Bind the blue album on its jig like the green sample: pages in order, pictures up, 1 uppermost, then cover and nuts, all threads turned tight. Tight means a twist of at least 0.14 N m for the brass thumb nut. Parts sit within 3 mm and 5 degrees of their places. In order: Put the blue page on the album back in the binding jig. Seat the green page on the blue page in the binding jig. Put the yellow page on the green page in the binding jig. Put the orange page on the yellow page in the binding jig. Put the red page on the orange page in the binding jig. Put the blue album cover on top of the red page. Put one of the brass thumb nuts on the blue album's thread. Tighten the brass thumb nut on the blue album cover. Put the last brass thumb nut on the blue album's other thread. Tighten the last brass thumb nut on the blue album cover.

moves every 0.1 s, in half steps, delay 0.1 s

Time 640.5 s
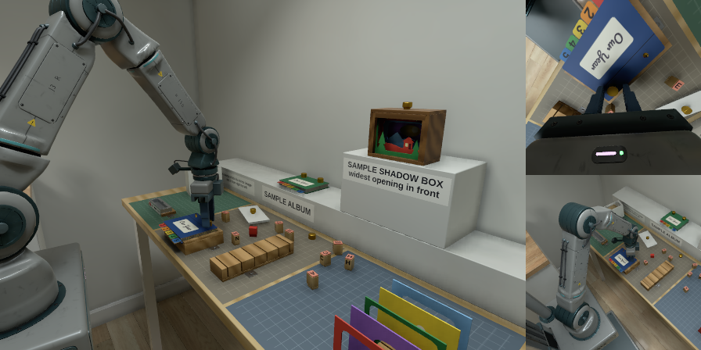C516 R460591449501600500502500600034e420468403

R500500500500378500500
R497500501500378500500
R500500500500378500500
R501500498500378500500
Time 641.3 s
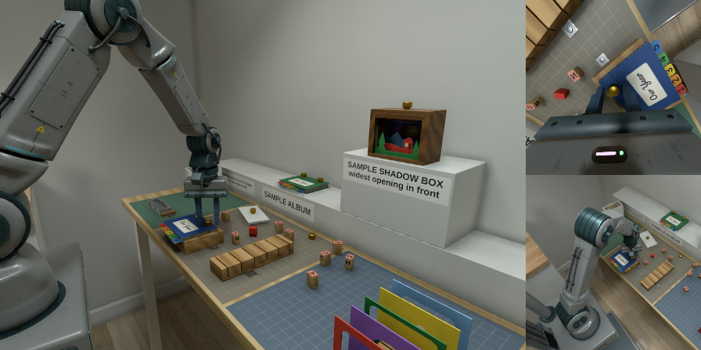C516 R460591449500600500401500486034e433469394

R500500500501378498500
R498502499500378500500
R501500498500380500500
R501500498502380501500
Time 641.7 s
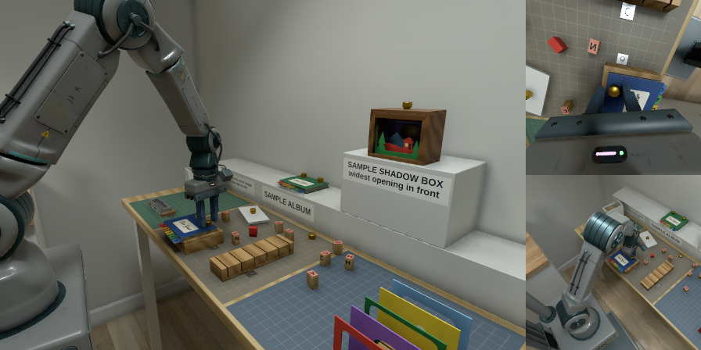C516 R460591449500600499447500415034e439471389

R500500500503378499500
R500500500503378499500
R498500499501378498500
R498500499500378500500
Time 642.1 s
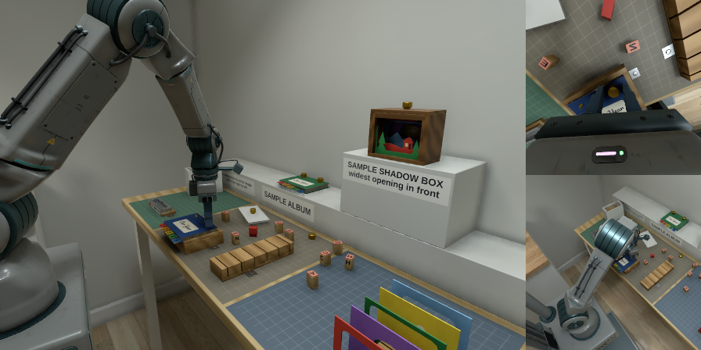C516 R461590449500600500530500405034e447474384

R500500500500378500500
R500500500502384501500
R500500500503402499500
R500500500503424499466
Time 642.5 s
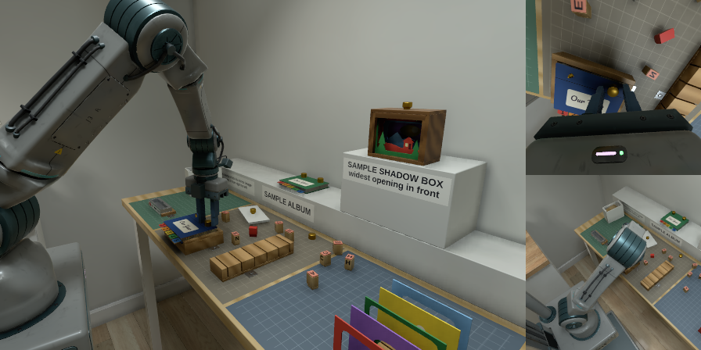C516 R461590449500600500591500458034e455480379

R500500500500456500500e522518487
hold
hold
R501500498500506500500
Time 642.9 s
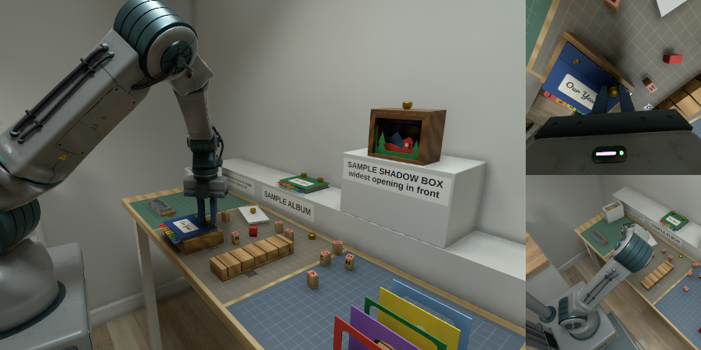C516 R461590449500600500599500484020e459483376

R501500498500526500500
R501500498500554500500
R501500498499586502500
R500500500497608501500
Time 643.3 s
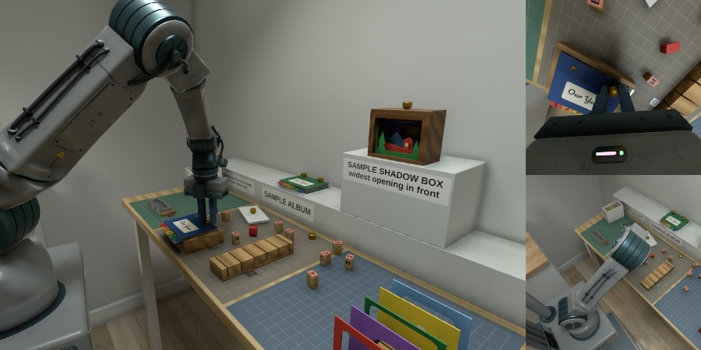C516 R461590449500600500592500460020e457482377

R500500500497618501500
R500500500497620501500
R500500500498620499500
R500500500498620499500
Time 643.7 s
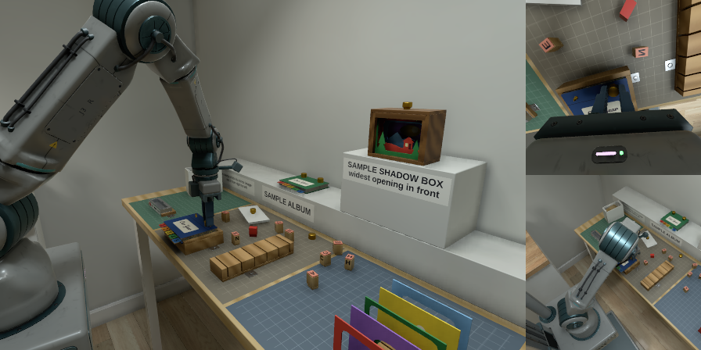C516 R461591449500600500542500409020e450476382

R500500500498620499500
R500500500499618502500
R502500501499618502500
R502500501497620501500
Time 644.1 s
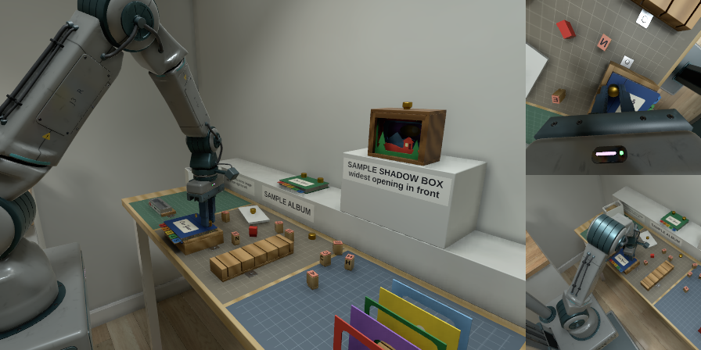C516 R460591448500600500460500408020e442472387

R502502501497620501500
R502502501498620499500
R502502501500618500500
R502502501500618500500
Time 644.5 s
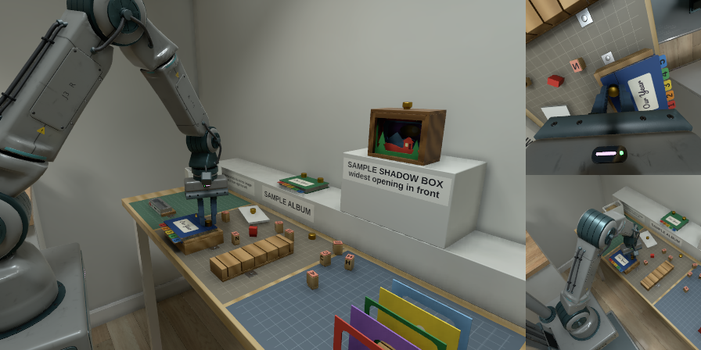C516 R460591448500600500402500480020e435470392

R502502501500620500500
R502502501500620500500
R502502501500620500500e478498517
R503502502500618500500
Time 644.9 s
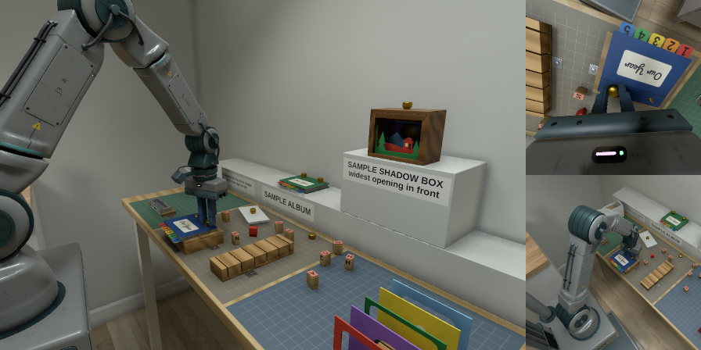C516 R460591449500600500414500552020e428468397

R503502502500618500500
R503502502502620501500
R503502502502620501500
R503502502500620500500
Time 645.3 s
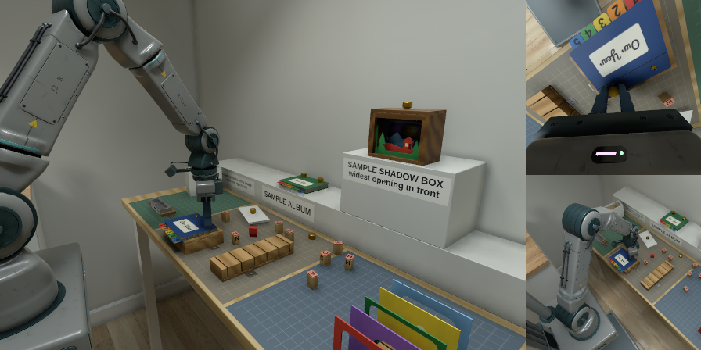C516 R460591449500600500493500600020e423468401

R503502502500620500500
R502502501501618498500
R503502499501618498500
R502502501500620500500
